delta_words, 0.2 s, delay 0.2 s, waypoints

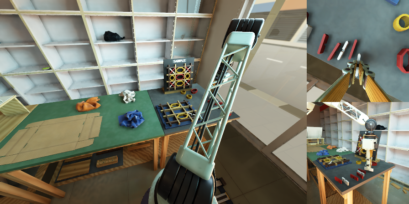R 623 596 904, 0 100 0, -57 0 82, 8. Base. Camera 651, 0 61 79, 100 0 0

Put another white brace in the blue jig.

R left 59 up 39 near 41 cw 1 close 8 B500500500
